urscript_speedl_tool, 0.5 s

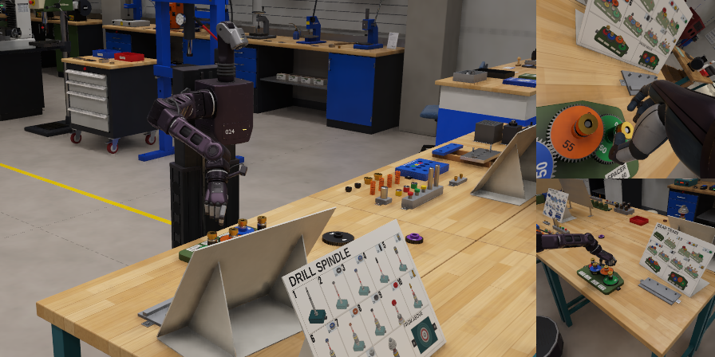R -121 699 1867, 0 100 0, 4 0 -100, 23, tips 13 15 91, 13 64 92, 5 36 62, -8 34 55, -18 33 49. Base. Camera 1671, 0 29 96, 100 -2 0

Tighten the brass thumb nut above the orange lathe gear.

speedl(in_tool([0.060, -0.028, 0.031, 0.00, -0.01, -0.66]), a=5)
rq_move(183)
set_thumb([0.000, 0.000, 0.000])
set_index([0.000, 0.000, 0.000])
set_middle([0.000, 0.000, 0.000])
set_ring([0.000, 0.000, 0.000])
set_little([0.002, 0.000, 0.002])
set_base([0.000, 0.000, 0.000])
